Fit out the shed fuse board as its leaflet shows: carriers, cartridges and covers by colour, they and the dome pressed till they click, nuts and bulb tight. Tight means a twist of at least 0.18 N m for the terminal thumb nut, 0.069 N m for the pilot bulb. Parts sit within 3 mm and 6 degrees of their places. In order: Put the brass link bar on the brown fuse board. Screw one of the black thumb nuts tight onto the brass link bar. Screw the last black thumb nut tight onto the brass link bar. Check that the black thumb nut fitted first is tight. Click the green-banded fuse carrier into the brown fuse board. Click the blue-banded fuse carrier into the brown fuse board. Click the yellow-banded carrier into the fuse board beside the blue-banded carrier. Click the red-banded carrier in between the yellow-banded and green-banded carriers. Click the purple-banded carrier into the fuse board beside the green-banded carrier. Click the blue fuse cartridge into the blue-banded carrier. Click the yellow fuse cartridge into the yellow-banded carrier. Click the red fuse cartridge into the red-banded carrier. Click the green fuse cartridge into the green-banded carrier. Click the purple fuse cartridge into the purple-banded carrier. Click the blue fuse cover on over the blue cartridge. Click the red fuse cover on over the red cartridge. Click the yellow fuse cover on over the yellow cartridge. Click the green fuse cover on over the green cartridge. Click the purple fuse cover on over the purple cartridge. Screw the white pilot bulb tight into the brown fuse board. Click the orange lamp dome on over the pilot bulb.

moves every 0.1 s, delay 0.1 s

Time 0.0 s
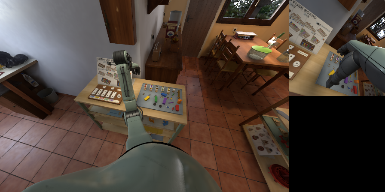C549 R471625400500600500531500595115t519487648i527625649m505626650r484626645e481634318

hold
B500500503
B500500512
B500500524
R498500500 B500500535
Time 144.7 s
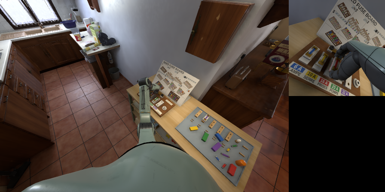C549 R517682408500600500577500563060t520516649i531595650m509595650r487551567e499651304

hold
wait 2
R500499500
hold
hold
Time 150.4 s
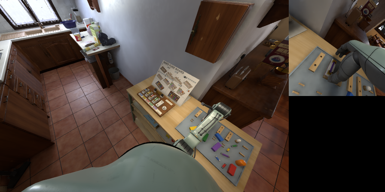C549 R632684350499600500577501563089t519502649i531610650m508610650r487549580e548653278

hold
hold
hold
R498509498
R497517497
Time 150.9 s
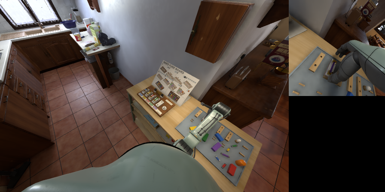C549 R632684351500600500577500563089t519502649i531610650m508610650r487549580e547653277

R498519497
R499515499
R500508500
R500502500
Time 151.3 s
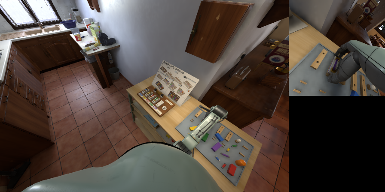C549 R631692350499600500577501563089t519502649i531610650m508610650r487549580e545655276

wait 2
Rt500504500i500498500m500496500
Rt500506500i500496500m500495500
Rm500495500
Rt500505500i500496500m500495500
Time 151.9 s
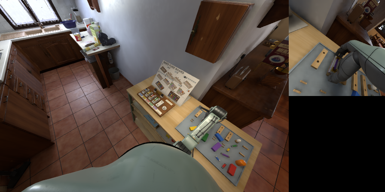C549 R631692350500600500577500563082t519506649i531607650m508606650r487549580e545655276

Rt500505500i500496500m500495500
Rt500505500m500495500
Rt500500501i500496500m501500500
Rt500499500i500496500
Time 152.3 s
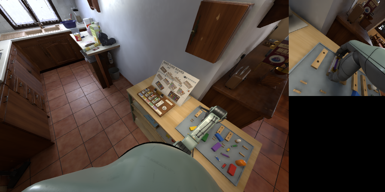C549 R631692350500600500577500563076t519508649i531602650m509603650r487549580e545655276

Rm500501500
Rt501512500m499494500r500500499
Rt501525498i499492499m499488498r500500496
Rt502535495i499486499m499484497
Rt502533495r500500496
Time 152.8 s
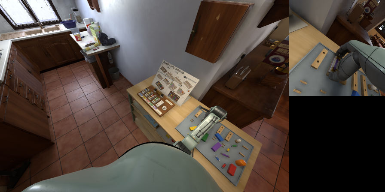C549 R631692350500600500577500563071t520511649i530602650m508602650r487549576e545655276

Rt502533495i499483499m500482497r500500497
Rr500500497
Rr500500497
Rr500501497
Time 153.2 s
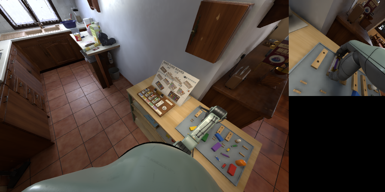C549 R631692350500600500577500563071t520511649i531601650m508601650r487549573e545655276

R500497500
R500493500t501533495r500501497
R500487500
R500482500
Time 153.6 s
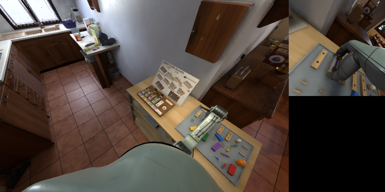C549 R631690349500600500577500563071t520511649i531601650m508601650r487550570e545655276

R492480503r500501498
R477481509
R464487514
R456493518
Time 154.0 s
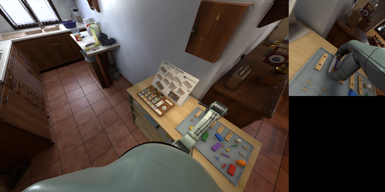C549 R623681353500600500577500563071t519511649i531601650m508601650r487551568e542656278

R452497519
R452498519
R452499519
R452499519
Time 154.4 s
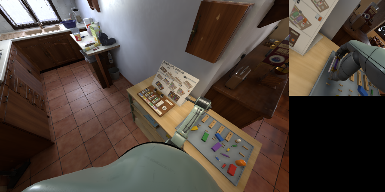C549 R604680360500600500578500563071t519511649i531601650m508601650r487551567e534659278

R452498519500500500500
R451499519
R452499519
R453498519
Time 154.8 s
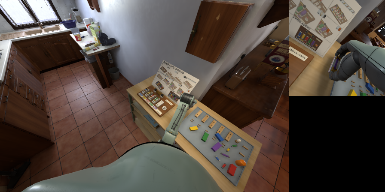C549 R580680370501600500578499563071t519511649i531601650m508601650r487551567e522662280

R452498519
R452498519
R452499519
R452499519
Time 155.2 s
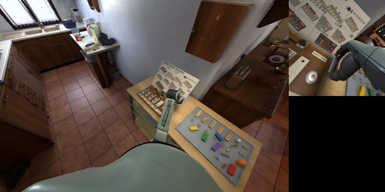C549 R559679378501600500578499563071t519511649i531601650m508601650r487551567e515662283

R452499518
R452499518
R459503516
R472509512
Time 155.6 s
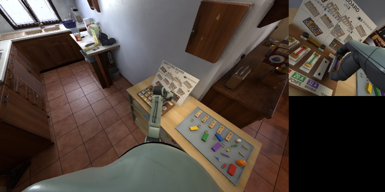C549 R539679386501600500578499563071t519511649i531601650m508601650r487551567e507661287

R485509506
R494505502
hold
hold
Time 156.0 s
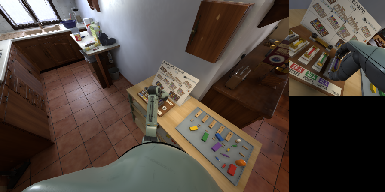C549 R535682387500600500578500563071t519511649i531601650m508601650r487551567e506661287

hold
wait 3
R500503500
R500507499
R500508499
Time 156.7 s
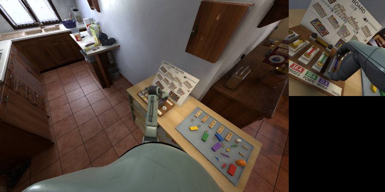C549 R535683387500600500578500563071t519511649i531601650m508601650r487551567e506661287

R500506500
R500505500
R500507500
R500509500
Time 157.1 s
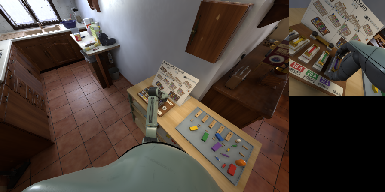C549 R535685387500600500578500563071t519511649i531601650m508601650r487551567e506661286

R500510500
R500511500
R500513500
R500514500
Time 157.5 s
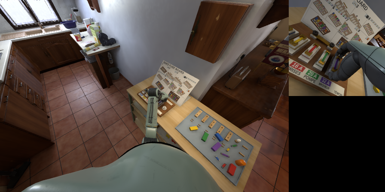C549 R535687388500600501578499563071t519511649i531601650m508601650r487551567e506662286

R500514500
R500512500
hold
hold
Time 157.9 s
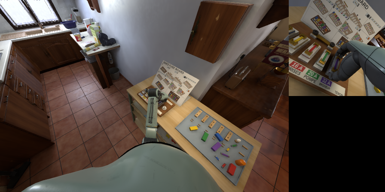C549 R535688388500600501578500563071t519511649i530600650m508601650r487551567e506662286

R500507499t501518499i500492500m500491499
R500503499t500501500i500500501m500499500
R500502500t500499500i500501500m500501500
R500500500
R500493499t499500500i500501499m500501500
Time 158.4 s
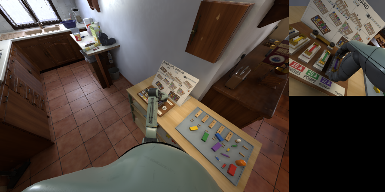C549 R535688387500600500578500563075t519508649i531602650m508602650r487551567e506662285

R501484498t500499500i500501500m500501500
R506476491t500496500i500505500m500504500r500500501
R511474485t501494500i500506500m500506500r500498506
R509484489t501496500r500499506
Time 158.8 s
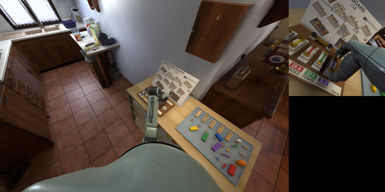C549 R536682385500600500578500563077t519507649i531604650m508604650r487551568e506661285

R504495496r500499507
Rr500499507
hold
hold
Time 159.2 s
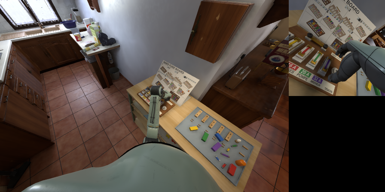C549 R538677383500600500578500563086t520504649i531608650m508609650r487549576e507661285

Rt500498500i499503500m500494499
Rt500493501i495508501m498474490
Rt500488500i493511500m499449464
Rt500487499i492513499m500452447r500500501
